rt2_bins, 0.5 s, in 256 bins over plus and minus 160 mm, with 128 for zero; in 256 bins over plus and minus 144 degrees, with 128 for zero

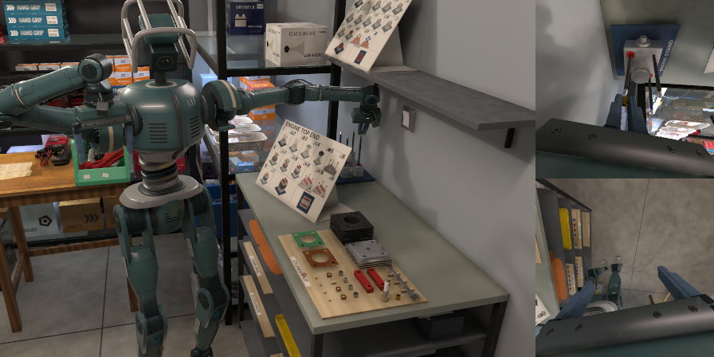R 359 -298 418, 0 0 -100, 0 -100 0, 110. L 155 834 221, -42 28 -87, -55 -83 0, 11. Base. Camera 1524 -628 842, -75 53 -40, 58 82 1

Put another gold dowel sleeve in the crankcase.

0 128 128 128 128 128 128 0 127 129 122 128 128 128 235 128 128 128
